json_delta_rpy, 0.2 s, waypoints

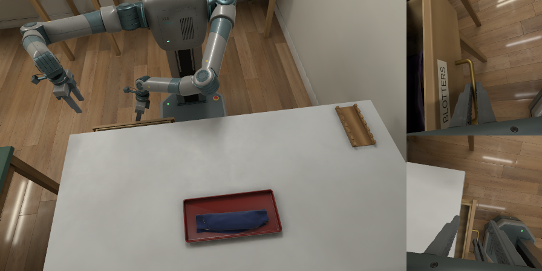R 466 -501 1021, 0 0 -100, -100 0 0, 61. L 425 -305 757, 29 -37 -88, -95 0 -31, 10. Base. Camera 1255 46 1934, -51 1 -86, 11 99 -6

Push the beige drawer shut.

{"right": {"position": {"x": 0.2, "y": -0.1, "z": -0.2}}, "left": {"position": {"x": 25.2, "y": 1.4, "z": -0.2}, "rotation": {"roll": 0.9, "pitch": -2.1, "yaw": 0.2}, "grip": 0.00}}
